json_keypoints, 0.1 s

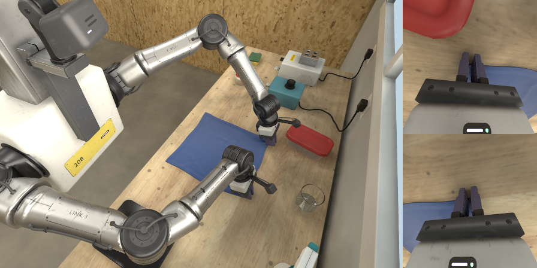R 591 118 20, 32 -3 -95, -11 -99 0, 9. L 619 382 20, 32 -4 -95, -11 -99 0, 9. Base. Camera 587 -280 743, -26 61 -75, 92 39 1
{"right": {"points": [552.9, 121.7, 133.7, 592.9, 132.7, 20.2, 589.8, 103.4, 20.1]}, "left": {"points": [580.1, 386.3, 133.7, 617.4, 367.1, 20.3, 620.5, 396.2, 20.2]}, "base": [0.0, 0.0, 0.000]}

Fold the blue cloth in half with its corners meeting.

{"right": {"points": [550.8, 124.2, 128.6, 590.9, 131.9, 15.1, 588.2, 107.3, 15.2]}, "left": {"points": [577.5, 382.7, 128.9, 614.6, 366.4, 15.3, 617.2, 390.6, 15.3]}, "base": [0.0, -0.2, 0.000]}
